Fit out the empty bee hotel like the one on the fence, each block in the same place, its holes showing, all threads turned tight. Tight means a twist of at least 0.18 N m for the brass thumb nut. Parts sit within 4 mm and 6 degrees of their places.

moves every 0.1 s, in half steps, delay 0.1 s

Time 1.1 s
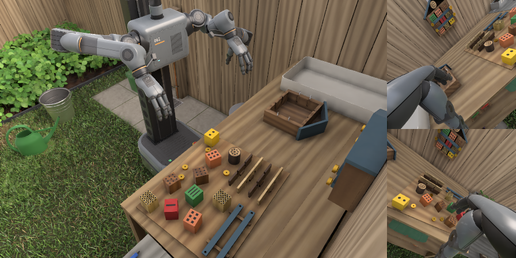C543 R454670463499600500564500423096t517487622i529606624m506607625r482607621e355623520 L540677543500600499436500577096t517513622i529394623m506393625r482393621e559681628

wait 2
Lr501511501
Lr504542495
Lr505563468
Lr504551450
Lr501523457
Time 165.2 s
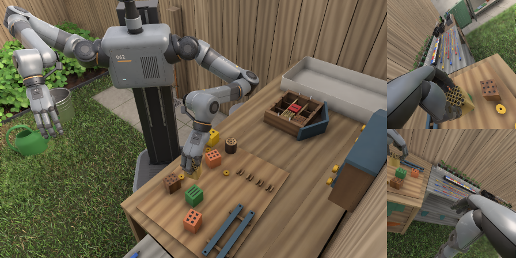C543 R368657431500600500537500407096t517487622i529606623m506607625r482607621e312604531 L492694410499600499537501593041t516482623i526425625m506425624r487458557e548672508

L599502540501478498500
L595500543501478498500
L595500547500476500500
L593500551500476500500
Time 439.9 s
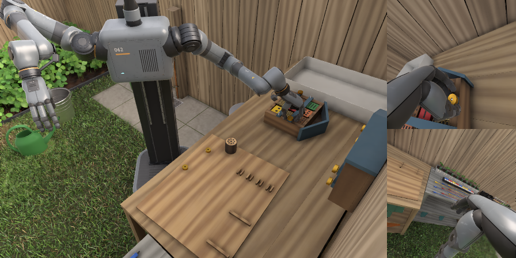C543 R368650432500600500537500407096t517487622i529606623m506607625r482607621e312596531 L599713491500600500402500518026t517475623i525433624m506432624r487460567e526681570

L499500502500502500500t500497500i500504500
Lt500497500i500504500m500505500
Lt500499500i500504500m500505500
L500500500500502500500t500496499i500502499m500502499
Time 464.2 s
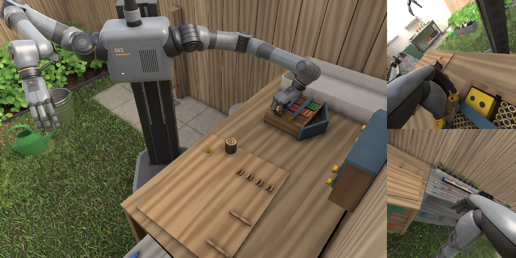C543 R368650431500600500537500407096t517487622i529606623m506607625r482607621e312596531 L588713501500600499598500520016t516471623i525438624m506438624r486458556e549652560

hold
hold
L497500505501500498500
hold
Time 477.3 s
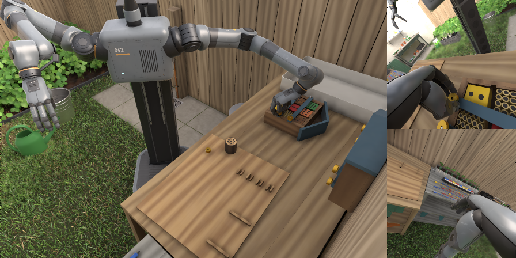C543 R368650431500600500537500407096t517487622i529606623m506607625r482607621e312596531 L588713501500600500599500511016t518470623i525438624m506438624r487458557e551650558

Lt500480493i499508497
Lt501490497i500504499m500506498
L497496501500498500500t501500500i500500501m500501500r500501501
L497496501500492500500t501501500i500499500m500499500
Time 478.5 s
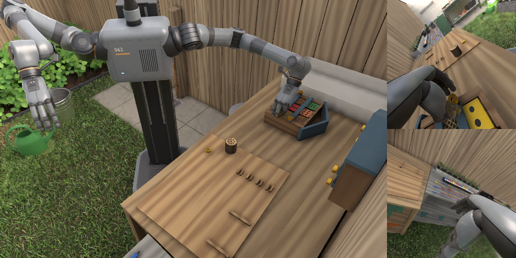C543 R368650432500600500537500407096t517487622i529606623m506607625r482607621e312596531 L587713501500600500546500589033t517479624i526429625m506429625r487459562e534661579

L501500494500398500500e417568533
L500500496501396498500e421560522
L500500496501398498500r500500501e430550513
L500500496500398500500
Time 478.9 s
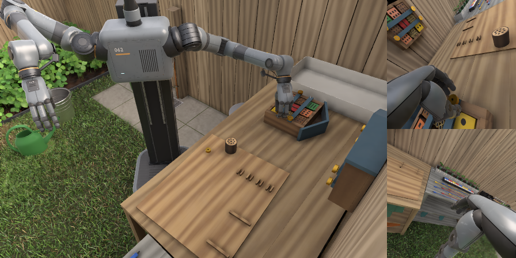C543 R368650432500600500537500407096t517487622i529606623m506607625r482607621e312596531 L588713500500600501471499596033t517478623i526428625m506428625r487459566e517673584

L502500496500398500500e449562476
R503500499 L504502497503396499500
L504502497503396499500
L504500497503396499500
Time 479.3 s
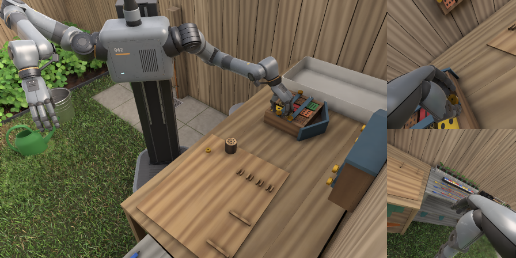C543 R368650432500600500537500407096t517487622i529606623m506607625r482607621e312596531 L588713500499600500413500549033t517478623i526428625m506428625r487460567e509687576

L503500499503396499500
L504502500502396501500
L503500499502398501500
L501500498504420500500
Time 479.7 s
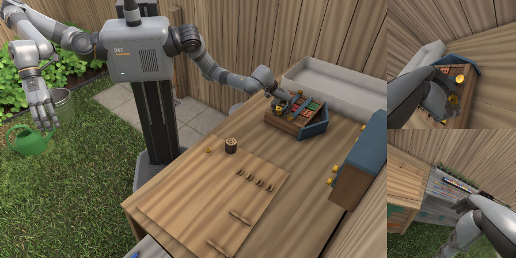C543 R368650432500600500537500407096t517487622i529606623m506607625r482607621e312596531 L589713500500600498403499474033t517478623i526428625m506428625r487460567e511698556

L501500498504462500500
hold
hold
hold
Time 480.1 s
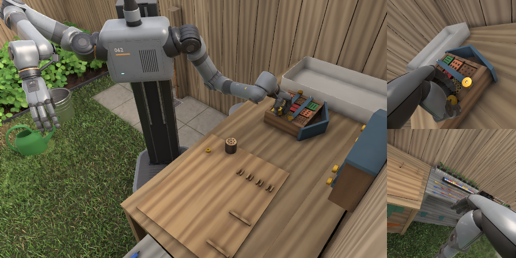C543 R368650432500600500537500407096t517487622i529606623m506607625r482607621e312596531 L589713500500600500414500450033t517478623i526428625m506428625r487460567e512699551

hold
L496502500t500498500i500504500m500503500
L492502503t500496500i499507500m500505500
L494502503m500505500
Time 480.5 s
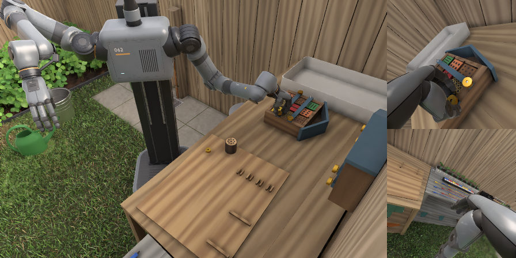C543 R368650431500600500537500407096t517487622i529606623m506607625r482607621e312596531 L588713500500600500413500450030t517477623i526431625m506430625r487460567e511699551

Lt500496500i499507499m500505499
Lt500497501i499507500m500505500
L502500501500504500500t500497500i500502500m500505500
L500500500500512500500t500496500m500499500
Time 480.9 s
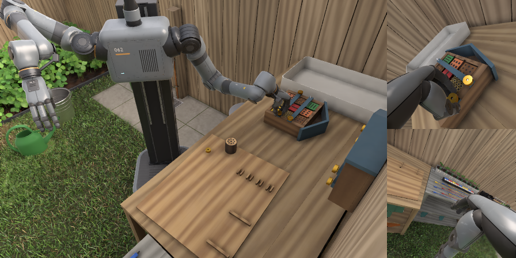C543 R368650432500600500537500407096t517487622i529606623m506607625r482607621e312596531 L588714501500600500413500450020t517473624i525437625m506436625r487460567e511699551

L498500499500524500500t500494499i500505499m500502499e498490530
L498502499500556500500t501485496i499511497m500506497r500500498
L498502499500586500500t502477492i499516495m500512495r500500497
L496502500499600502500t502475491m500513495e486456596
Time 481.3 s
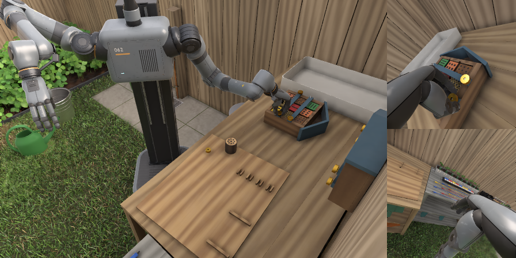C543 R368650431500600500537500407096t517487622i529606623m506607625r482607621e312596531 L588714500500600501402500479016t517470624i525439625m506436624r487459566e509695563

L496500500497602501500t502475491i499516494m500513495r500500497
L496502500497602501500r500500497
L497502501498602499500r500500497
L497502501498604499500r500500497
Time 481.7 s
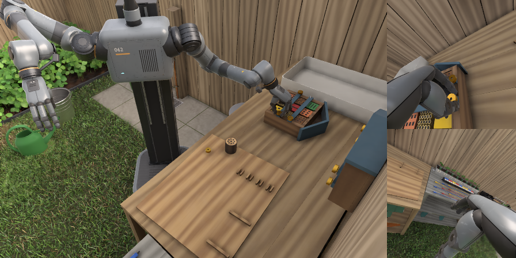C543 R368650432500600500537500407096t517487622i529606623m506607625r482607621e312596531 L587713500500600501414499552015t516470623i525440625m506437624r487459562e510683580

L496502503497604501500
L499502502499604502500t504475491i499514495r500499497
L499502502499604502500e565452491
R498500499 L500500500497604501500
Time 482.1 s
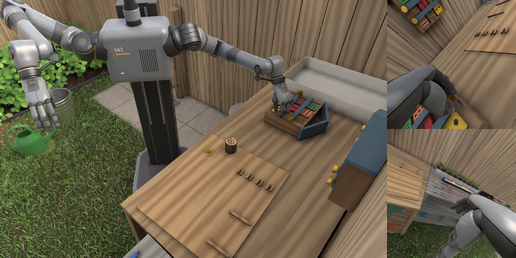C543 R368650432500600500537500407096t517487622i529606623m506607625r482607621e312596531 L587713501501600501475499597015t517470624i525440625m506437624r487459558e522668585

L500500500497604501500r500499499
R501500498 L502500501499604502500
L503498499499604502500
L503498499500604500500
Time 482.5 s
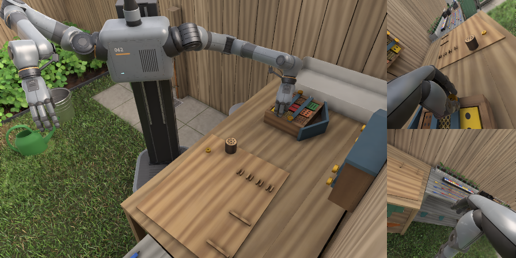C543 R368650432500600500537500407096t517487622i529606623m506607625r482607621e312596531 L587714501500600500549500587015t518470624i525441625m506438624r487458557e536664574

L503498499500604500500
L504498497500604500500e561442431
L504498497500596500500e558412440
L503498499500558500500t501474490r500499499e538434461
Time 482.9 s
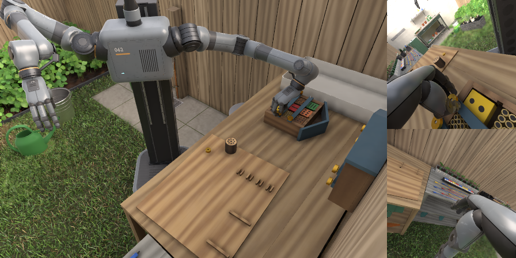C543 R368650432500600500537500407096t517487622i529606623m506607625r482607621e312595531 L587714501500600500596500528015t519471624i525440625m506438624r487458557e549652560

R498502499 L501498498502522501500
hold
L499498497500500500500
R501500498 L501498498t500480493i499510496m500508496
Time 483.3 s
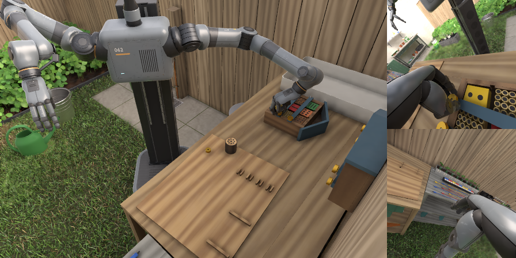C543 R368650432500600500537500407096t517487622i529606623m506607625r482607621e312596531 L588714501500600500599500511015t519470624i525440625m506438624r486457556e551649558

L501496498500498500500t500493498i500504499m500503499
L499496497500496500500t500501500i500499500m500500499
L499496497500488500500t501501500i500499500m500499500
L499498497500474500500t500501500i500499500m500499500
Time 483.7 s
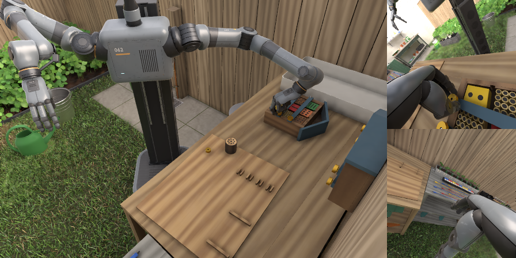C543 R368650431500600500537500407096t517487622i529606623m506607625r482607621e312596531 L588713501500600500599500513018t519472624i525439625m506437624r486457556e550649559

L498500499501444498500t500502500i500498500m500498500
L496500498501414498500t500505500i501493500m500495500r500501502
L496500498500400500500t499507499i501488499m500493500r500502505
L498500499500398500500t498507499i501492499r500503506e440540572
